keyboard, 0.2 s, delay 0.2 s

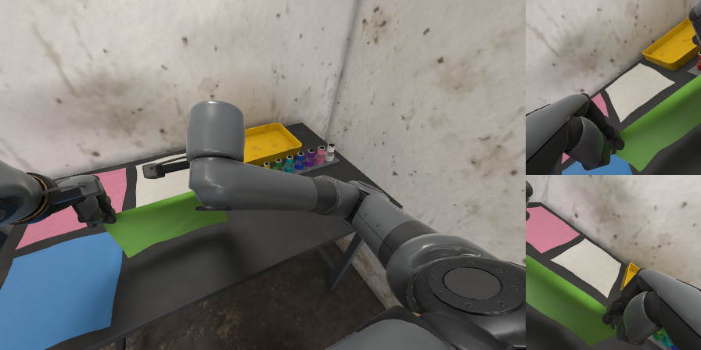R -125 334 320, -5 100 -1, -38 -1 92, 0, tips 13 48 118, 23 42 122, 6 61 122, -13 48 119. L -305 335 239, 5 100 2, 40 0 -92, 0, tips 12 -47 119, 23 -41 121, 6 -61 122, -13 -48 121. Base. Camera 1312, 0 68 74, 100 0 0

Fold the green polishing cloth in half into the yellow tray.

B 14 0 -0.8
